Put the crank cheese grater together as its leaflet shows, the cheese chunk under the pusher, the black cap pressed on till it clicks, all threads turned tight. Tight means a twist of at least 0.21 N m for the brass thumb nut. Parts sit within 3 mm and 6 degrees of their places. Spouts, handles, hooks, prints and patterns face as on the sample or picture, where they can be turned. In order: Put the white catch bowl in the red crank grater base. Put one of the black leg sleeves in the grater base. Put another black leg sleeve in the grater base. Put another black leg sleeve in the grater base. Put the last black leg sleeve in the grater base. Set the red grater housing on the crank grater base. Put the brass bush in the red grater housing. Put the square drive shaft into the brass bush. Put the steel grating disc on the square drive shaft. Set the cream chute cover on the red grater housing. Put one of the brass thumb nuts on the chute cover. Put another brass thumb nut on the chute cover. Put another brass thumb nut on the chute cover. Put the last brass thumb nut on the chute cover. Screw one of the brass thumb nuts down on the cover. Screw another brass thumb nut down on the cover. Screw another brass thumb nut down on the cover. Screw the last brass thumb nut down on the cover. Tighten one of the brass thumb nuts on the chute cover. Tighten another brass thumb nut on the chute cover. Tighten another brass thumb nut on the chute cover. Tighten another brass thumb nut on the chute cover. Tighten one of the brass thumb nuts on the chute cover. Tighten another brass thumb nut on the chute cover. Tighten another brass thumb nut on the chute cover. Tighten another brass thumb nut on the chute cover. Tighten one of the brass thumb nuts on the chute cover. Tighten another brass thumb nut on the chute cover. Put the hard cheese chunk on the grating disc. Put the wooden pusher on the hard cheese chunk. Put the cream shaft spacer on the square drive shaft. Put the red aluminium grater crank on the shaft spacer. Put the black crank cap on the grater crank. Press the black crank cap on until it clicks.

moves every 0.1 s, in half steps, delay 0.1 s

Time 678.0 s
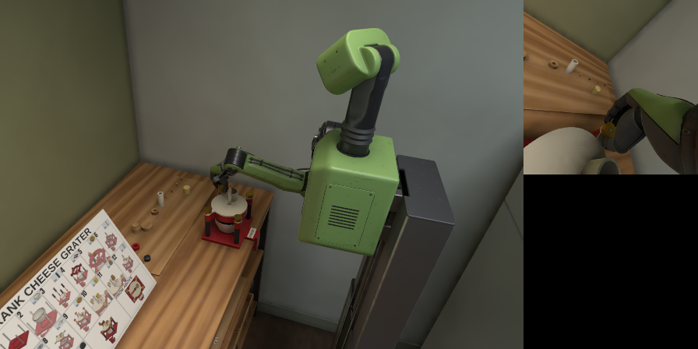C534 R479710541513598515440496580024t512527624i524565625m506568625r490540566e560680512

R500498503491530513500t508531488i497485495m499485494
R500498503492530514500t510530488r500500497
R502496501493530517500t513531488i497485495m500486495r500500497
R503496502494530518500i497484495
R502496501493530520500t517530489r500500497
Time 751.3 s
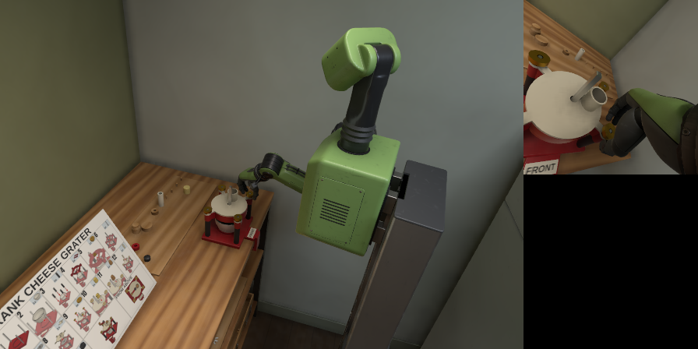C534 R505710534512598518427497568037t515521624i523573625m506573625r490540566e588685499

R499500497
hold
R500502500500500500500
R500500500
Rt500505500i500496500m500495500
hold
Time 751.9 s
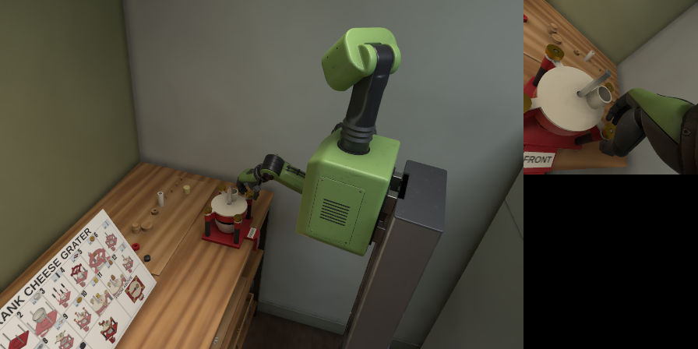C534 R505710533514597522422497562037t515521624i523573625m506573626r490540566e588686498

Rt500505500i500495500m500494500
Rt500504500i500496500m500494500
Rt500504500i500496500m500494500
Rt500499500i500495500m500500499
R500500500497506503500i500495500
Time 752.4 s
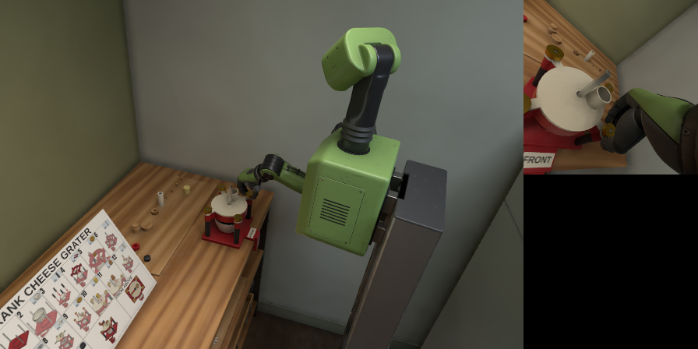C534 R505710534514597522422497562025t515526625i523566625m507566626r490540566e588686498

R501500503492518508500t500502500i501500500m500497499
R501500503489526510500t501514497i499496498m499491498r500500499
R501498503488528512500t502523493i498491497m499488496r500500497
R503498503490530513500t502523493i498490497m499488496
R503498503490530513500m500487495r500500497
